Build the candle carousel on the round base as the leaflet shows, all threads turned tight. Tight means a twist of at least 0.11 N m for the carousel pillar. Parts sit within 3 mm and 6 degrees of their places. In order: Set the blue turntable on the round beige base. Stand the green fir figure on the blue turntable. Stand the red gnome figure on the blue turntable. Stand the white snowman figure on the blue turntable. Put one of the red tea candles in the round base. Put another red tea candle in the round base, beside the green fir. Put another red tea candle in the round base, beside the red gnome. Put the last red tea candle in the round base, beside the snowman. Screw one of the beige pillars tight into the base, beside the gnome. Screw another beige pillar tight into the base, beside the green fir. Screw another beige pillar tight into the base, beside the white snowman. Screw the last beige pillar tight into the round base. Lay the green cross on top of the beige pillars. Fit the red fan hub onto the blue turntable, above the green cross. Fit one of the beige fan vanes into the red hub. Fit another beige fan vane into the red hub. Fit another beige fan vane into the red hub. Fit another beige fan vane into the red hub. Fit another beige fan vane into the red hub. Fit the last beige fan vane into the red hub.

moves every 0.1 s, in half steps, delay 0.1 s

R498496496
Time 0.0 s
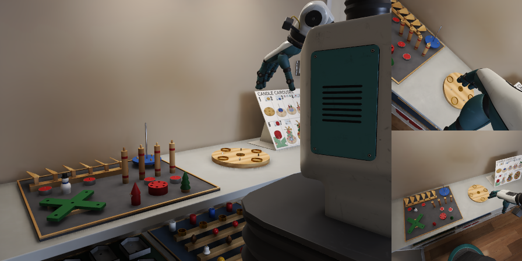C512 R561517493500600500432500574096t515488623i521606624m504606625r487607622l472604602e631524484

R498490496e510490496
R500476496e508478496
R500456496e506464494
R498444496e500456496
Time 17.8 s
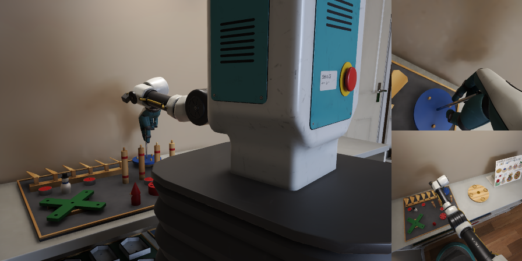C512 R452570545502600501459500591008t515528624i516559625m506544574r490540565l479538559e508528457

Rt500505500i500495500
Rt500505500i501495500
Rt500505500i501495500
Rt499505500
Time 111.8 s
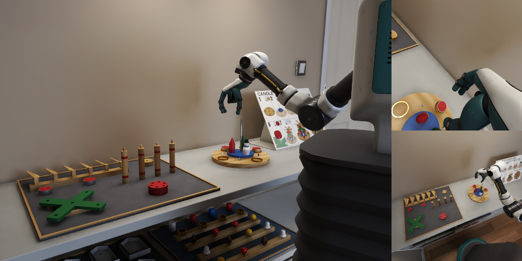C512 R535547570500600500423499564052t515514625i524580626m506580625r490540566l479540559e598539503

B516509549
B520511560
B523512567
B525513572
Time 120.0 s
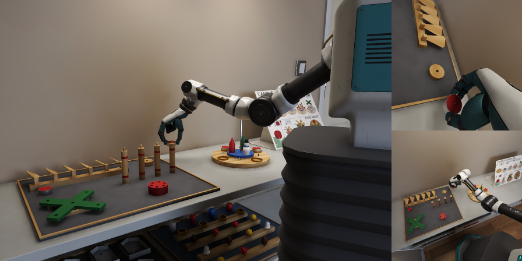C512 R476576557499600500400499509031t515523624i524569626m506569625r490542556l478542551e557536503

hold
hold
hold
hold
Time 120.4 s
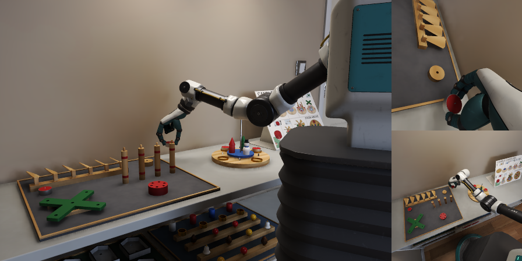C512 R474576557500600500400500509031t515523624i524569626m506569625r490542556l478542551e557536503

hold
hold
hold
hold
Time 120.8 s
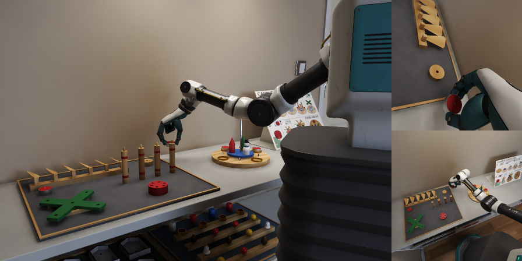C512 R475576557500600500400500509031t515523624i524569626m506569625r490542556l478542551e557536503

R530500495500502500500
R558504493500506500500
R586510492500508500500
R598510491500510500500
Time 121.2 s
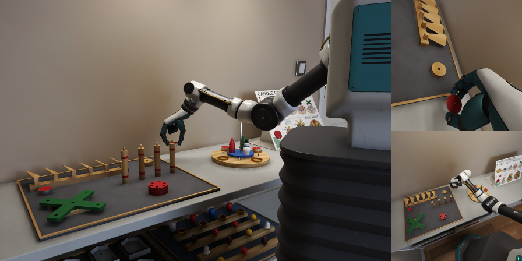C512 R480577557500600500401500511031t515523624i524569626m506569625r490542556l478542551e562541503

R606512489498510500500
R604512489498508500500
R604512489498508500500
R604514489500510498500
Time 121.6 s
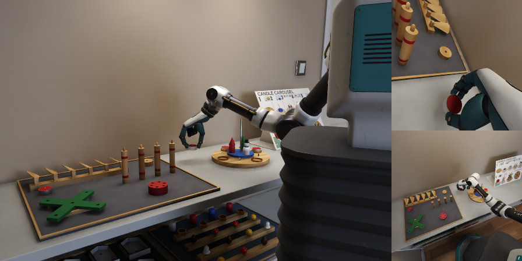C512 R499580555499600500402499517031t515523624i524569626m506569625r490542556l478542551e584551505

R604514489500510498500
R600514489498510500500
R580516490498508500500
R560518493
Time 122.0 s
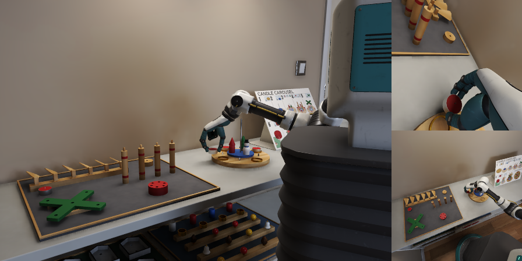C512 R519583554499600500403499524031t515523624i524569626m506569625r490542556l478542551e611551509

R532512494
hold
hold
hold
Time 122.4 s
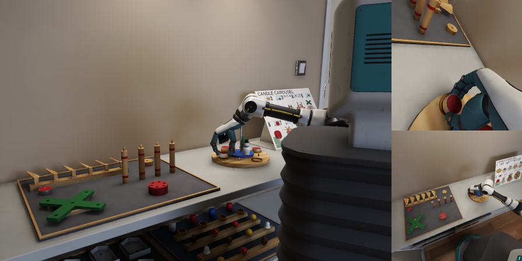C512 R528586553499600499403500526031t515523624i524569626m506569625r490542556l478542551e622547511

hold
hold
R498498500
hold
R498498498500502500500
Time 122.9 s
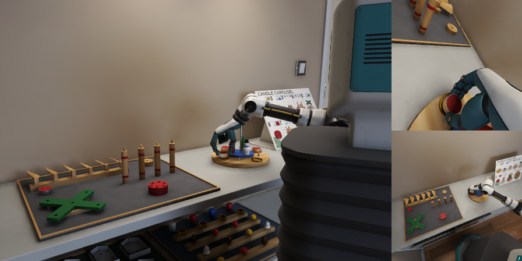C512 R528586553500600499403500526031t515523624i524569626m506569625r490542556l478542551e622547511

hold
hold
hold
R500498498
R500500498
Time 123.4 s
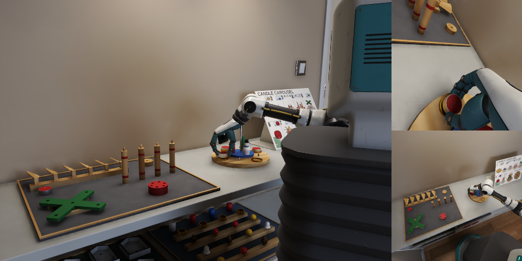C512 R527586553500600499404500527031t515523624i524569626m506569625r490542556l478542551e621548511

R500502498
R500502498
R500502498
R500502498
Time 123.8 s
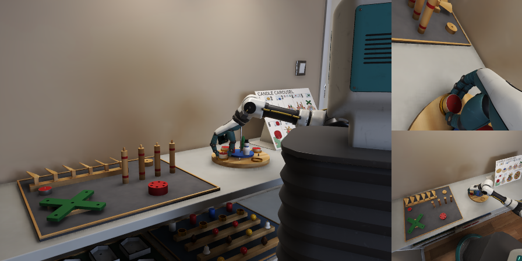C512 R527587553500600499404500527031t515523624i524569626m506569625r490542556l478542551e621548510

R500504498
R500504498
hold
hold
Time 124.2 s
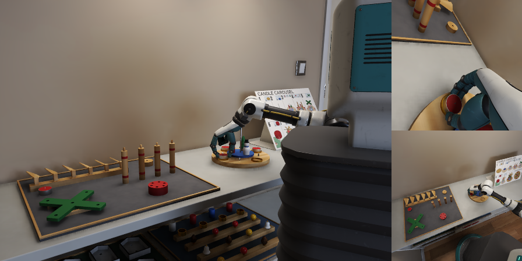C512 R527588553500600499404500527031t515523624i524569626m506569625r490542556l478542551e621549510

hold
R500498498
R500500498t500509498i500495499m500497499r500501500
Rt500503500i500498500m500499500
Rt500499500i500501500m500501500r500499500
Rt500497500i499503500m500504500r500499500
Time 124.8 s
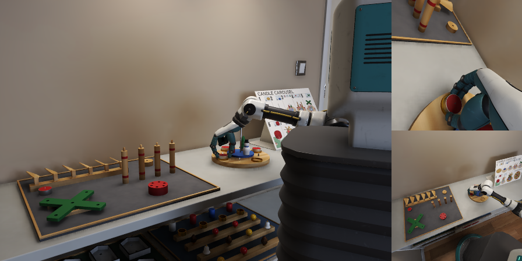C512 R527588553499600499404500527031t515523624i524569626m506569625r490543556l478542551e621549510

R500500498t500495500i499505500m500506500
Rt500493500i500508500m500508501r500500503l500498504
Rt500496500i500506500m500509501r500499504l500499503
Ri500503500m500504501r500499507l501498505
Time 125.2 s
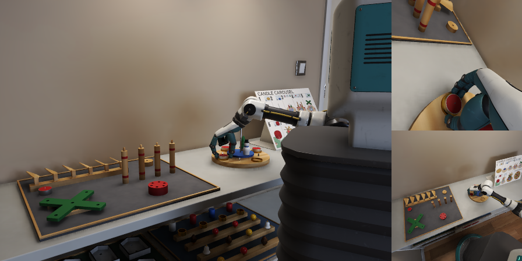C512 R528589553500600499404500527039t515519625i523573626m506573624r490542556l478542551e621549510

Rm500499500
Rm500498500r500500502l500500502
Rr500500502l500500502
Rr500500502
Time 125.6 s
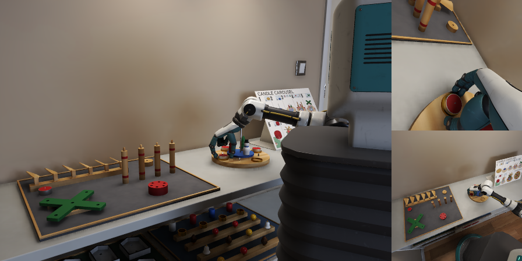C512 R528589553500600499404500527047t515516624i523578626m506577625r490540564l478540557e621549510

hold
Rr500500502l500500502
R496486498
R492466498502498500500
R474454501502494500500t500498500i500502500m500503500l501500501
R446456505500488500500
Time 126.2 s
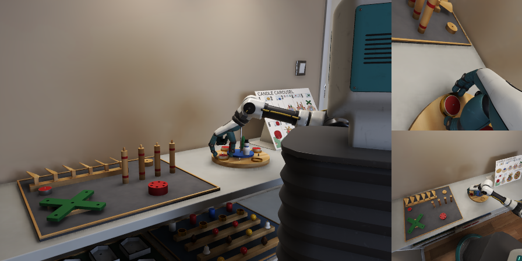C512 R527586553500600499403500526047t515516624i523578626m506577625r490540566l478539559e620548510

R420464506500484500500
R408470509500480500500
R416478506500482500500
R434482505500486500500
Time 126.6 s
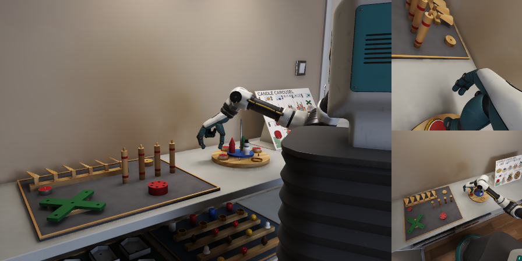C512 R514579554500600499401500516051t515514624i523580626m506580625r490540566l479539560e602551510

R458486500502490500500
R482490499
hold
hold
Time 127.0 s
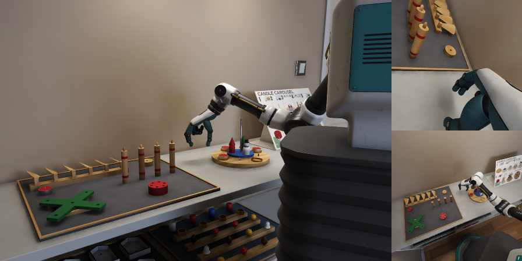C512 R504577555500600500400500509051t515514624i523580626m506580625r490540566l479539560e589550508

hold
R500496498 B500500501
B504502508
B510505520
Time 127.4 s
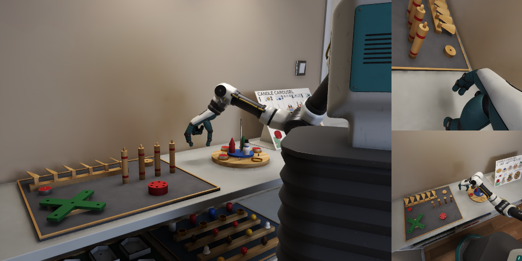C512 R503577555500600500400500509051t515514624i523580626m506580625r490540566l479539560e589550508

B517508535
B523512549
B529515560
B533517568
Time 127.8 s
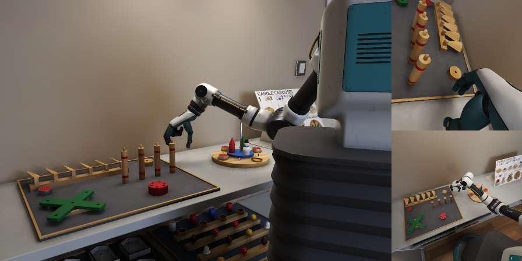C512 R479577544499600500400499497051t515514624i523580626m506580625r490540566l479539560e572550507

B535519573
B535520575
B533519571
B532517567
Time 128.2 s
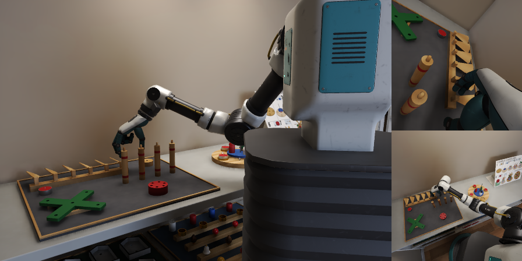C512 R442577520500600500402500479051t515514624i523580626m506580625r490540566l479539560e537550500

B527514558
B522512547
B516508534
B509504518
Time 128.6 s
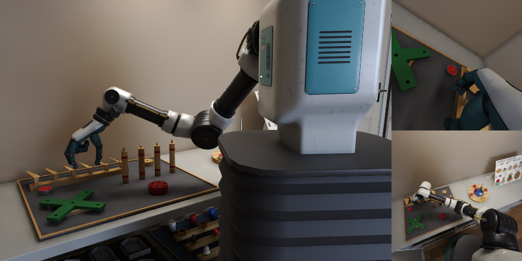C512 R410577489500600500408500460051t515514624i523580626m506580625r490540566l479539560e510550489

hold
hold
hold
hold
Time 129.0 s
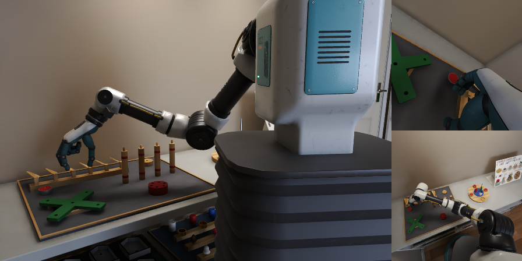C512 R408577486500600500409500459051t515514624i523580626m506580625r490540566l479539560e505550487

hold
hold
hold
hold
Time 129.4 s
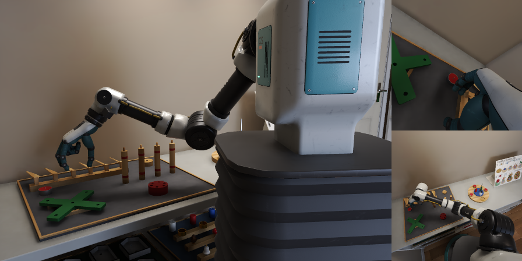C512 R408577485500600500409500459051t515514624i523580626m506580625r490540566l479539560e505550486

hold
R475506485500494500500
R445516473500488500500
R420526458500482500500
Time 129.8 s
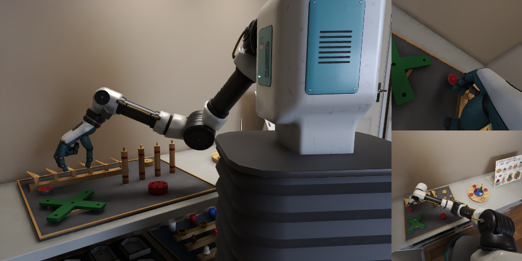C512 R405578484500600499410500457051t515514624i523580626m506580625r490540566l479539560e503550485

R412530456502480500500
R422530458502480502500
R440526467502484502500
R467516482
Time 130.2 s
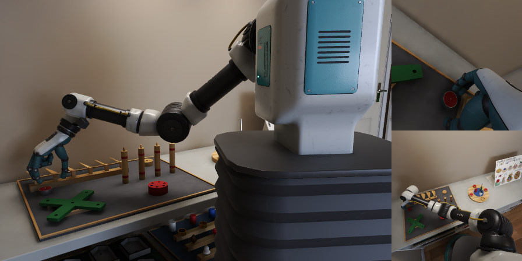C512 R389585476501600500416500445051t515514624i523580626m506580625r490540566l479539560e486541472

hold
hold
hold
hold
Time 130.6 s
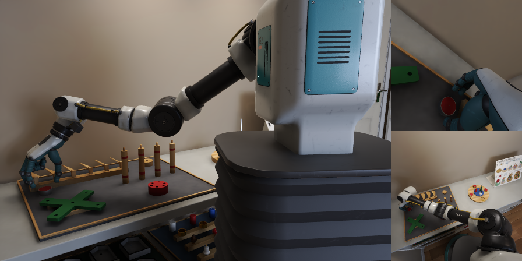C512 R385586475500600500418500443051t515514624i523580626m506580625r490540566l479539560e480536469

hold
R504496496
hold
hold
hold
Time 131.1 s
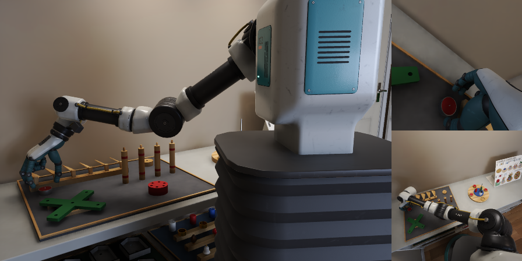C512 R386587475500600500418500443051t515514624i523580626m506580625r490540566l479539560e481537469

R502514498
R502530500500498500500t500501500i500499500m500499500
R502528498t501506499i500497499m500497499r500500499l500500499
R502512498t500501500i500499500m500499500r500499500
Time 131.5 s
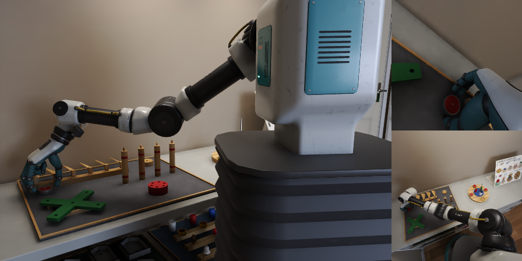C512 R386590475500600500418500443051t515514624i523580626m506580625r490540566l479539560e480536468

Rt500505500i500498500m500498500r500500499
Rt500498500i501500500m500499500r500500501
Rt500504500i500495500m500495500l500500501
Rt500504500i500495500m500495500
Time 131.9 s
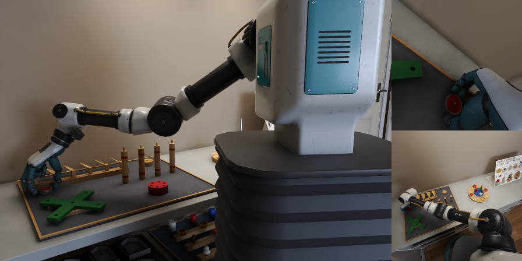C512 R386592475500600500418500443045t515517624i524577625m506578625r490540566l479539559e480536468

Ri500495500m500495500
Rt500504500i500495500m500495500r500500499
Rt500503500i500495500m500495500
Rt500504500i500494500m500495500
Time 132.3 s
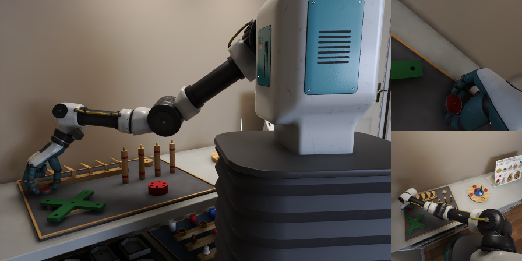C512 R386592475500600500418500443034t515522624i524571626m506571625r490540566l479539560e480536468

Rt500501500i500499500m500499500
Rt500506499i499498499m500499499r500500499l500500499
Rt501511498i499496499m500497499r500500497l500500497
Rt501512497i499494498m500495498l501500497
Rr500500497
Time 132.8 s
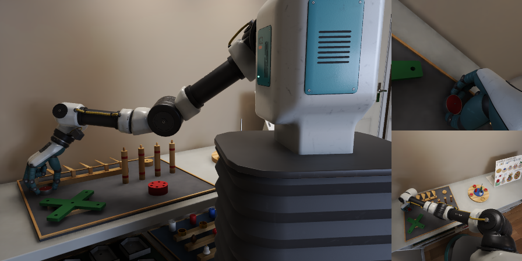C512 R386592475500600500418500443032t515523624i524570626m506570625r490540565l478539559e480536468

Rt501511497i499492498m500494498r500500497l501501498
Ri499493499l501500498
Rt501512498r500500497l500500498
Rr500500497l500500498
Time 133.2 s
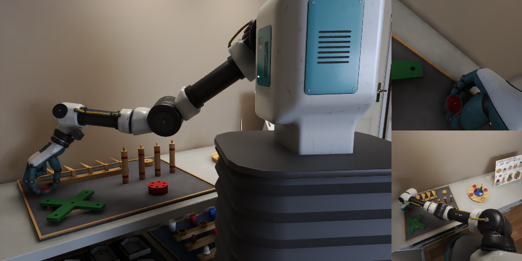C512 R386592475500600500418500443031t515523624i524569625m506569625r490540561l479540556e480536468

hold
R508482502500498500500r500501498l500501498
R518458507500494500500
R535434518500486500500
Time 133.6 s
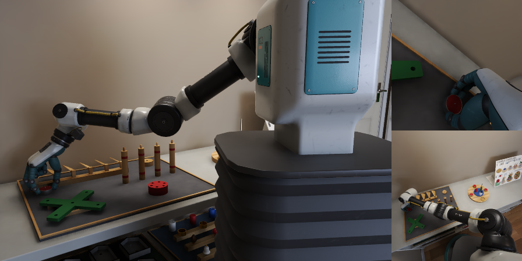C512 R386592475500600500418500443031t515523624i524569626m506569625r490540559l479540554e480536468

R558420531500474500500r499501499l500501498
R574416542500466500500
R582416548500460500500
R584418548500460500500r500501499
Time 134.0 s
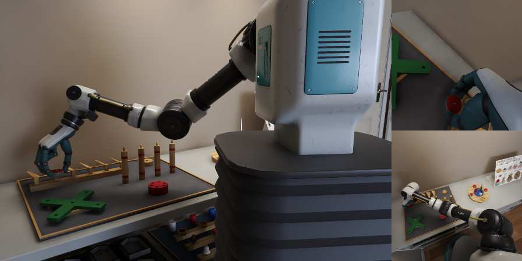C512 R393580479500600500426500433031t515523624i524569626m506569625r490541557l478541551e487540478

R582418546498460498500
R576426542498462498500
R564436535498468498500
R545456524500478498500
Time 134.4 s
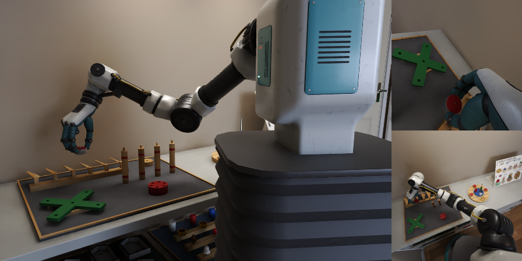C512 R411563490499600500449500414031t515523624i524569626m506569625r490542556l478542551e495537494

R523476511
R508492502
hold
hold
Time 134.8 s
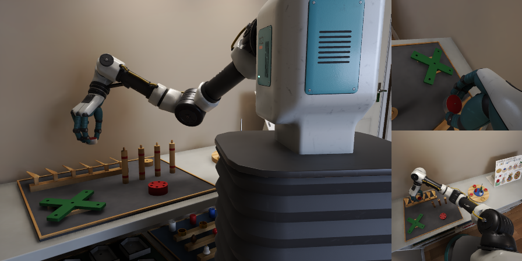C512 R416557493500600501457500410031t515523624i524569626m506569625r490542556l478542551e497534499

B500500499
B495499492
B487499480
B478498465
